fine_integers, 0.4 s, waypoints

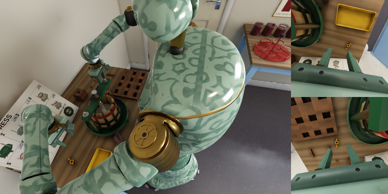R 495 -163 965, -1 -1 -100, -7 100 0, 45. L 462 233 1005, 0 -1 -100, 4 100 -1, 45. Base. Camera 15 359 1628, 22 -56 -80, -96 -29 -6
49508,-16323,96505,1175,-31325,82,4485,46211,23283,100483,-602,-31377,105,4485,0,0,0

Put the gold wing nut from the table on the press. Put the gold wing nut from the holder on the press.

52295,-18693,86076,1821,-31391,159,4486,49846,29524,86529,-1361,-31413,65,4485,5,4,0
